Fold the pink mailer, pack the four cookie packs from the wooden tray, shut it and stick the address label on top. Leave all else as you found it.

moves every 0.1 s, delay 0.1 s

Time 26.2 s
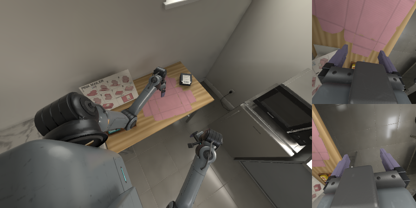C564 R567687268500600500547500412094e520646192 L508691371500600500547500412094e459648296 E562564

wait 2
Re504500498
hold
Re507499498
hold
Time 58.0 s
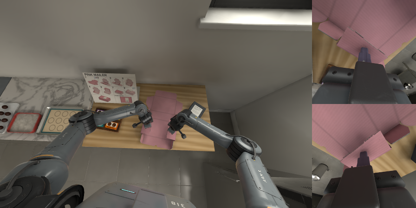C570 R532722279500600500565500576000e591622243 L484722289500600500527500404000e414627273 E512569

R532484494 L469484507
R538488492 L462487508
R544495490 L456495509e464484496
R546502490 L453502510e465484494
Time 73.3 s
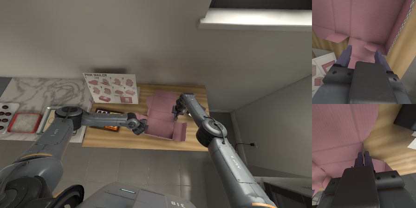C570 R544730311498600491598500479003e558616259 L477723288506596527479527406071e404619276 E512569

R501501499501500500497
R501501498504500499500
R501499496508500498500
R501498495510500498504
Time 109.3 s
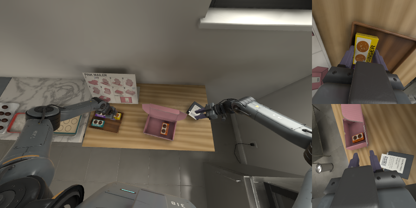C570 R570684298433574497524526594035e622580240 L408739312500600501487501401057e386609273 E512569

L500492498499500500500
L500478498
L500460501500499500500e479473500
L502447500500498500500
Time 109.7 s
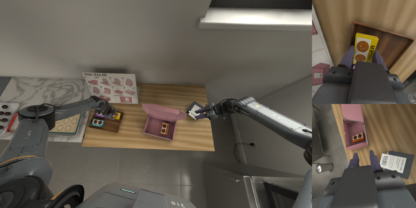C570 R570684298433574497524526593035e622580240 L408730312500600501487501401057e381602273 E512569

L518450495500492499500
L538462490500484498500
L553478487501477498500
L559492486501474498500
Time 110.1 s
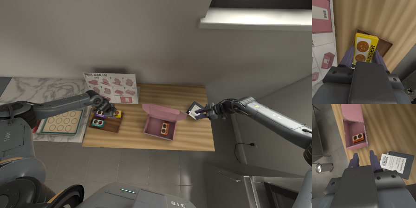C570 R570684298433574497524526593035e622580240 L422713308502600502510502401057e376595271 E512569

L561500484501473497500e521516512
L562501485502473497500
L561501485502473497500
L560501484501473497500
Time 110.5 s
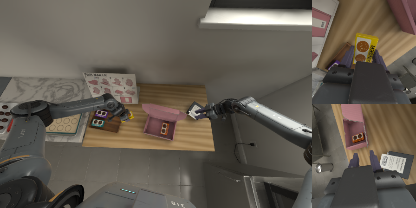C570 R570684298433574497524526593035e622580240 L449713301504600506549503413057e386604276 E512569

L560501485501472498500
L561501485501472498500e541525509
L561501485502473497500e544524507
L559501485502473497500e547525502
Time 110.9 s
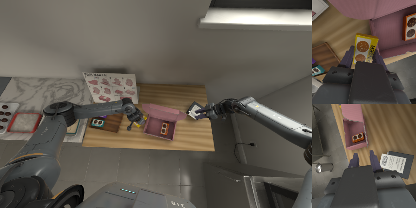C570 R570684298433574497524526593035e622580240 L476713294505599510581502441057e404615279 E512569

L559501485501473498500e551525498
L559501485501473498500e554523495
L542501489502481498500e538515495
L516500495501492499500
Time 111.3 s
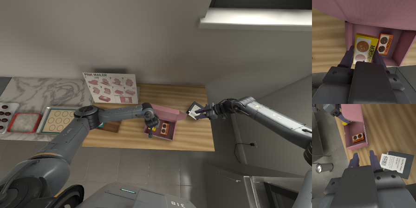C570 R570684298433574497525526593035e622580240 L500714288504599513597500474057e425625278 E512569

hold
hold
L500523500496500501500
L500545500493500502500
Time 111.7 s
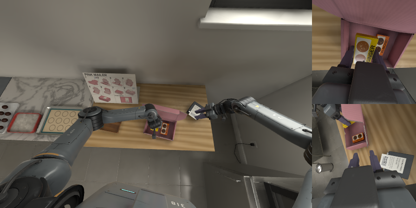C570 R570684298433574497524526593035e622580240 L500715288503599513597500475057e425625278 E512569

L500551499492500502500
L500547500492500501500e525508492
L499536500495500501500e521505494
L500522501498500500513
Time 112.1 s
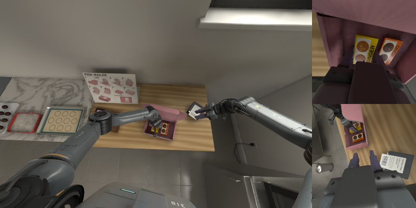C570 R570684298433574497525526593035e622580240 L500738288500600500597500476057e437630273 E512569

L500510501
hold
hold
L500496500501500500500
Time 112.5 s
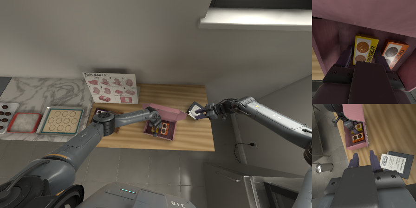C570 R570684298433574497524526593035e622580240 L500740288500600500597500476070e438630272 E512569

L500473500504500499500
R500500500 L499448500507500498500
L492440501508502498500e466485513
L485444501507505499503
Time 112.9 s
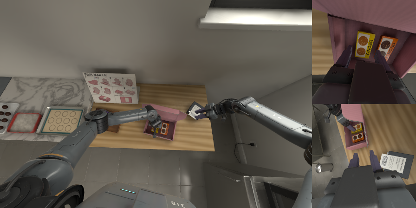C570 R570684298433574497524526593035e622580240 L499722288503600508597500474070e426626276 E512569

L465464503504512500500
L446485504501518501500
L436496503499521502500e442477498
L437499503499521502500e445474495
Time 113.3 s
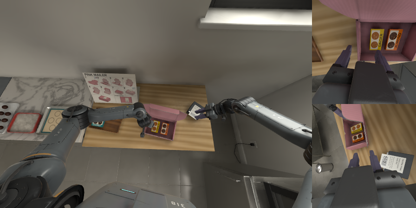C570 R570684298433574497524526593035e622580240 L482712289504599511590501456073e411621278 E512569

L437500504499521502500e448473490
L437500504498521502500e451473486
L437500504498521502500e456473484
L437500503499521502500e460472482
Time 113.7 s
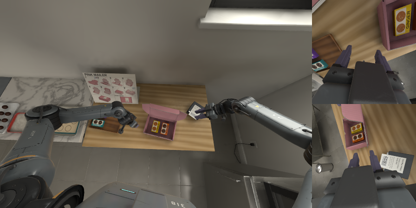C570 R570684298433574497524526593035e622580240 L450712291505600507568502426073e383606272 E512569

L437500503499521502500
L437500504499522502500
L437501504499522502500
L437500504498521502500
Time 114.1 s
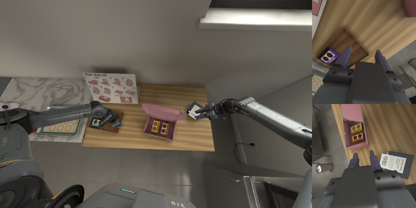C570 R570684298433574497524526593035e622580240 L422712293504600505540503408073e368594263 E512569

L437500504498521502500
L437500504499521502500
L437501503499521502500
L438503504499521502500
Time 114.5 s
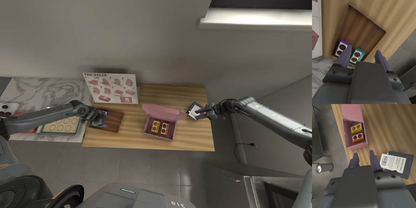C570 R570684298433574497524526593035e622580240 L394712295502600501509501400073e361587255 E512569

L445512504499519501500
L455523502499515501500e504506505
L475534501500509501500
L492538502
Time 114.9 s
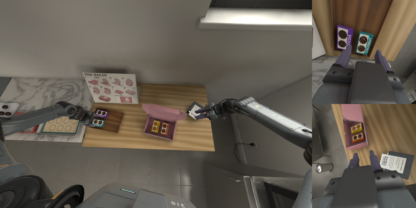C570 R570684298433574497524526593035e622580240 L374721296501600500486500401073e362589256 E512569

L500526499
L501508500500500501500
hold
hold
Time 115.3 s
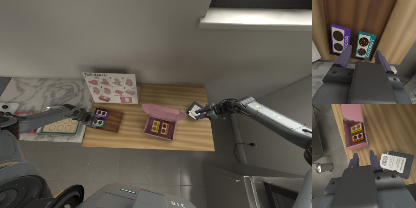C570 R570684298433574497524526593035e622580240 L374728296500600500486500401073e365594258 E512569

hold
hold
L497513499500501500497
L495525498500502500500
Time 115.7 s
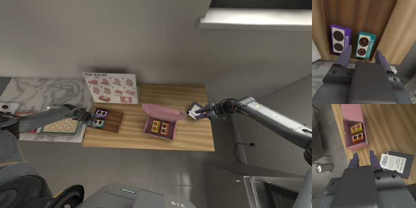C570 R570684298433574497524526593035e622580240 L374730296500600500485500401073e366596259 E512569

L498527498
L499521500
L499512500
L499504499500500500497
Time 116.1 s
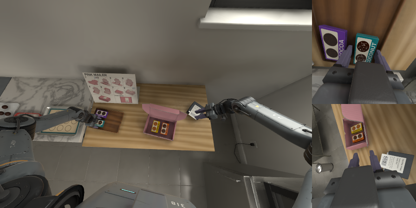C570 R570684298433574497525526593035e622580240 L373739295500600500484500401070e371603261 E512569

hold
L501500501500500500497
hold
L500500500500500500497
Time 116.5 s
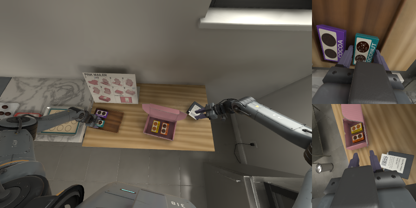C570 R570684298433574497524526593035e622580240 L373740296500600500484500401064e371603261 E512569

hold
L500499500500500500497
hold
L500500500500500500497
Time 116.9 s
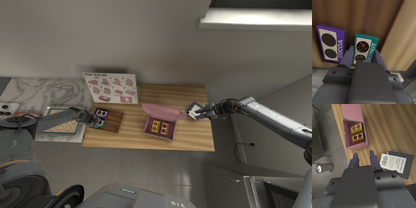C570 R570684298433574497524526593035e622580240 L373739296500600500484500401058e371603261 E512569

hold
L500498500
L500487501
L500473501
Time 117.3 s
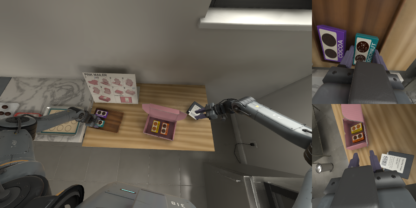C570 R570684298433574497524526593035e622580240 L373737296500600500484500401056e370601260 E512569

L500457500
L505447499500499500500
L522453498500494499500
L541466497501488498500
